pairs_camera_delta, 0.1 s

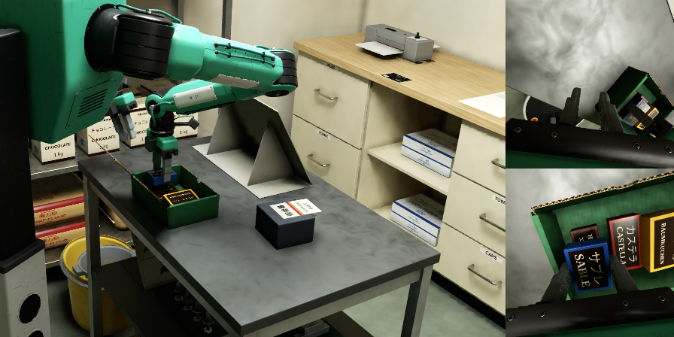R -256 13 1953, -6 91 42, 51 39 -76, 54. L -372 -97 2059, 29 92 26, 86 -13 -49, 26. Base. Camera 1763, 6 -91 -42

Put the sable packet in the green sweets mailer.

R: position x=-4 y=+27 z=+13 rotation rx=+0.1 ry=+0.9 rz=+0.4 grip=-3 | L: position x=+0 y=+0 z=+0 | base forward=+0 left=+0 turn_left=+0.0
